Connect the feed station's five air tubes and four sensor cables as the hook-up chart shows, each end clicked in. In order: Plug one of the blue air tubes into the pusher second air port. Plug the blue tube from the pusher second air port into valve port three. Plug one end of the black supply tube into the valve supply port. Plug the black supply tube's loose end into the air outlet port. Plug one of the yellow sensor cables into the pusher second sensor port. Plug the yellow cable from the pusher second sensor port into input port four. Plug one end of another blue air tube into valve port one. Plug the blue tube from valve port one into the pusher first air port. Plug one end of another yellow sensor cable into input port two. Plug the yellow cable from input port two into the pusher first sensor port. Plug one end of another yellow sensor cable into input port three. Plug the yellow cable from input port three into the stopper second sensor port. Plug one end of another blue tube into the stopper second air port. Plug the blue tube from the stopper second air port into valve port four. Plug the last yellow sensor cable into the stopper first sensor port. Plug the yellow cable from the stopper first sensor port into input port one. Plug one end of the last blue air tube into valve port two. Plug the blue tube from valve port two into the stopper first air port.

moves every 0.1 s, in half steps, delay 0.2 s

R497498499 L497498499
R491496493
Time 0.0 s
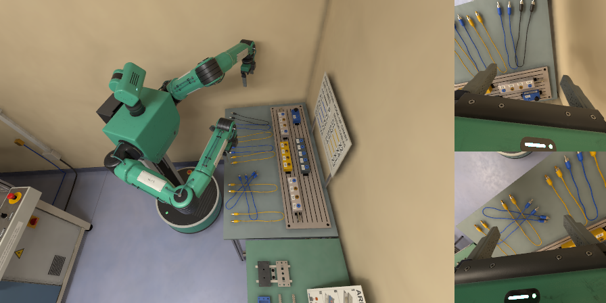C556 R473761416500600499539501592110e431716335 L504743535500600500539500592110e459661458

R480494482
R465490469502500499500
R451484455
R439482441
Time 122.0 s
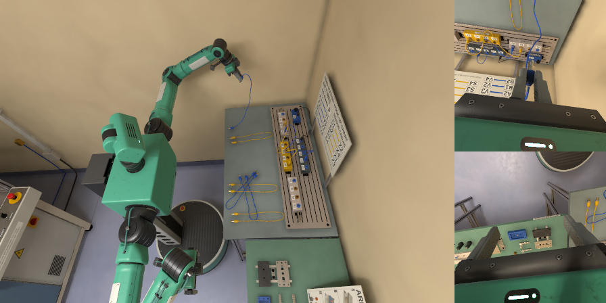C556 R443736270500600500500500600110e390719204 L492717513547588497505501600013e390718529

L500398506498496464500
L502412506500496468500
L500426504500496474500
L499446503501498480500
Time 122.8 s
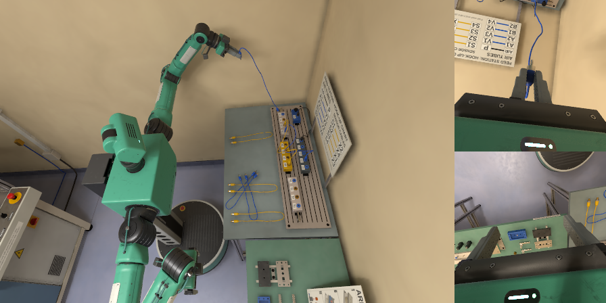C556 R443736270500600500500500600110e390719204 L493683516579561500499501600013e388717529

hold
hold
hold
hold
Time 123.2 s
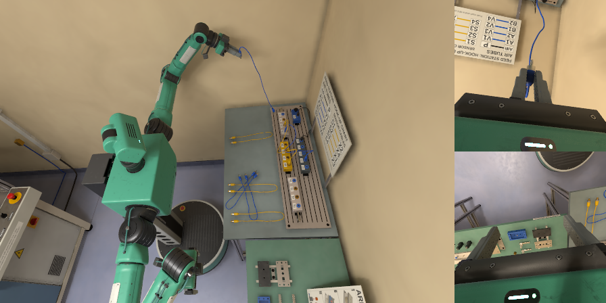C556 R443736270500600500500500600110e390719204 L493683516580560500499501600013e388718529

hold
hold
hold
hold
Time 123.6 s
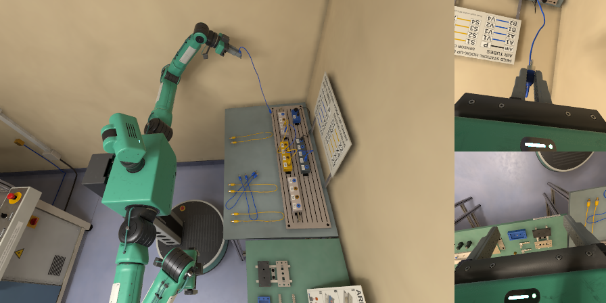C556 R443736270500600500500500600110e390719204 L493683516580560500499501600013e388718529

hold
hold
hold
hold
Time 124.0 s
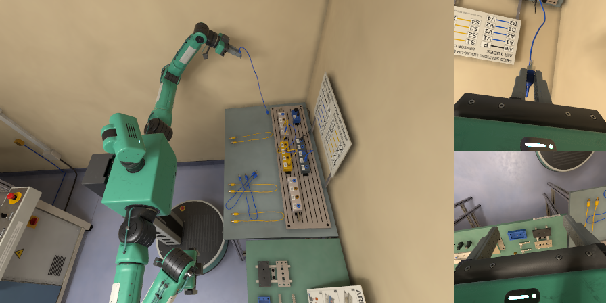C556 R443736270500600500500500600110e390719204 L493683516580560500499501600013e388718529

hold
hold
hold
hold
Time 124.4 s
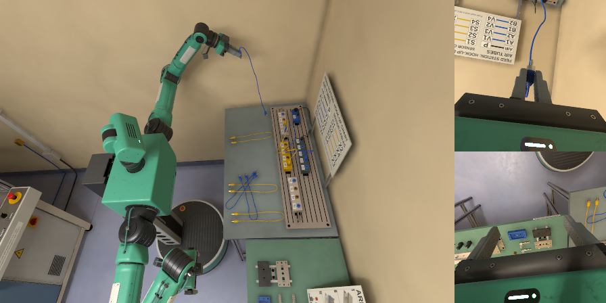C556 R443736270500600500500500600110e390719204 L493683516580560500499501600013e388718529

hold
hold
hold
hold
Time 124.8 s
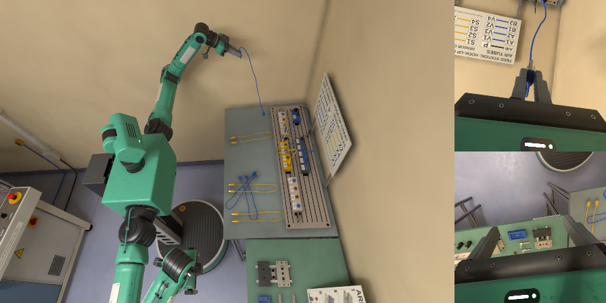C556 R443736270500600500500500600110e390719204 L493683516580560500499501600013e388718529

hold
hold
hold
hold
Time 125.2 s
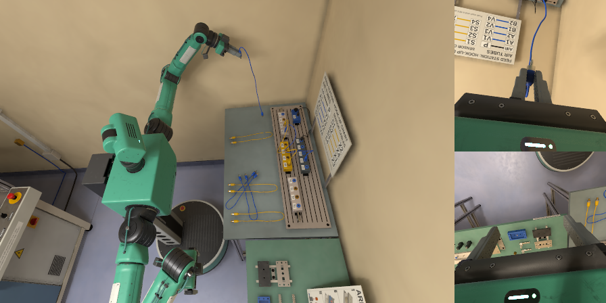C556 R443736270500600500500500600110e390719204 L493683516580560500499501600013e388718529

hold
hold
hold
hold
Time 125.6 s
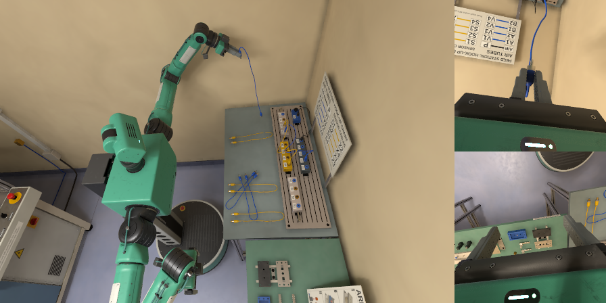C556 R443736270500600500500500600110e390719204 L493683516580560500499501600013e388718529

hold
hold
hold
hold
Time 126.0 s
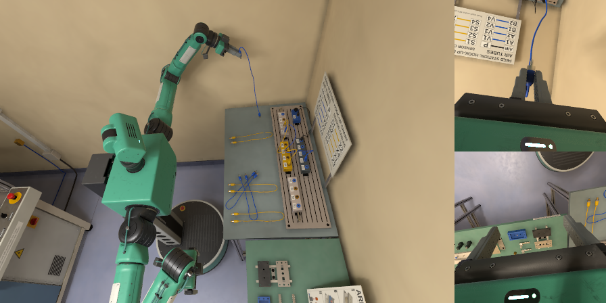C556 R443736270500600500500500600110e390719204 L493683516580560500499501600013e388718529

hold
hold
hold
hold
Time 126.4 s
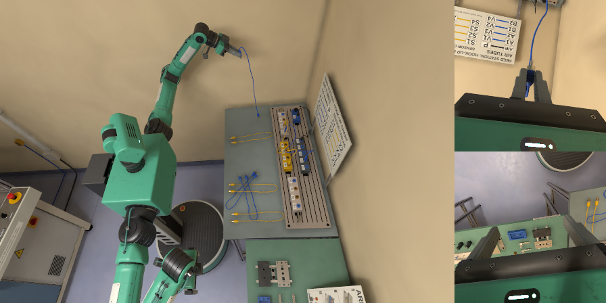C556 R443736270500600500500500600110e390719204 L493683516580560500499501600013e388718529

hold
hold
hold
hold
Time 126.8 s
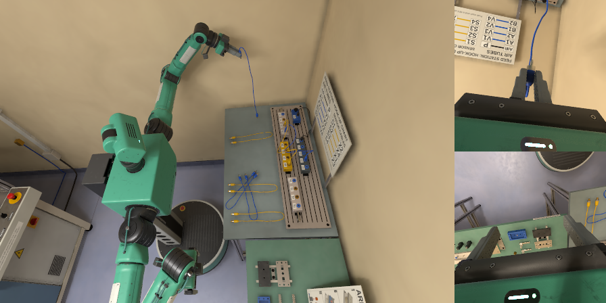C556 R443736270500600500500500600110e390719204 L493683516580560500499501600013e388718529

hold
hold
hold
hold
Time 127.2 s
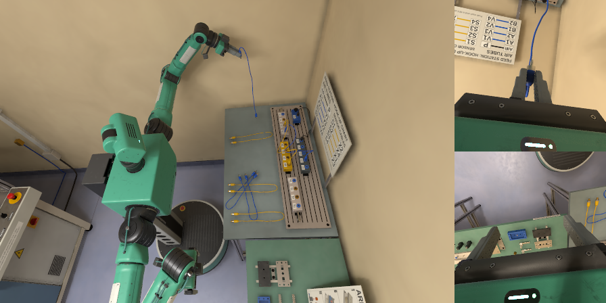C556 R443736270500600500500500600110e390719204 L493683516580560500499501600013e388718529

hold
hold
hold
hold
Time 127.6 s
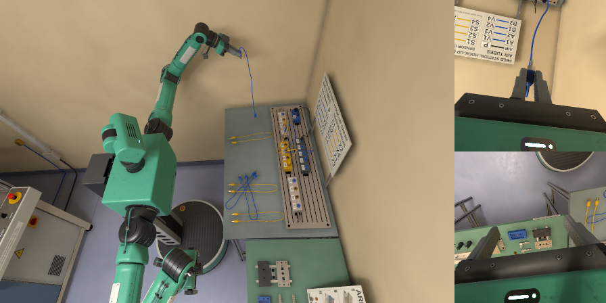C556 R443736270500600500500500600110e390719204 L493683516580560500499501600013e388718529

hold
hold
hold
hold
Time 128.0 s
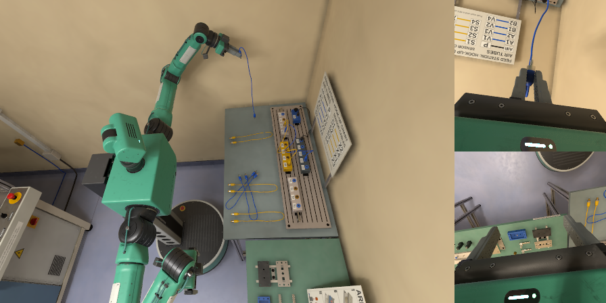C556 R443736270500600500500500600110e390719204 L493683516580560500499501600013e388718529

hold
hold
hold
hold
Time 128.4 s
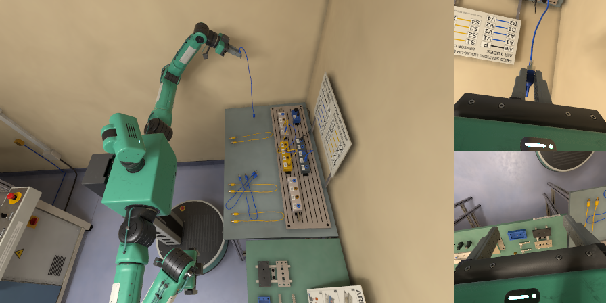C556 R443736270500600500500500600110e390719204 L493683516580560500499501600013e388718529

hold
hold
hold
hold
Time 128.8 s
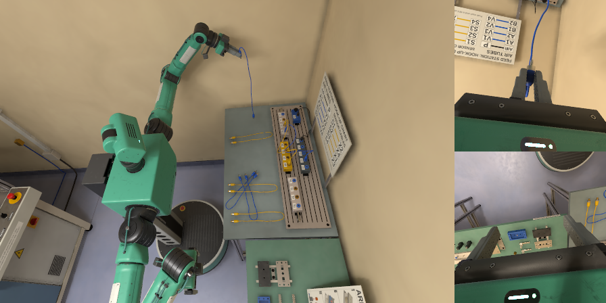C556 R443736270500600500500500600110e390719204 L493683516580560500499501600013e388718529

hold
hold
hold
hold
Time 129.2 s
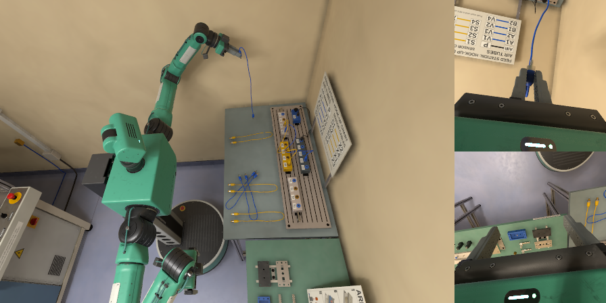C556 R443736270500600500500500600110e390719204 L493683516580560500499501600013e388718529

hold
hold
hold
hold
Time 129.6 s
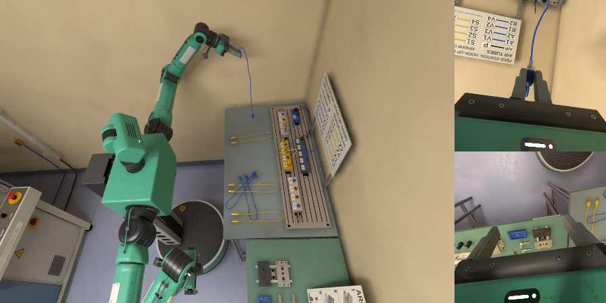C556 R443736270500600500500500600110e390719204 L493683516580560500499501600013e388718529

hold
hold
hold
hold
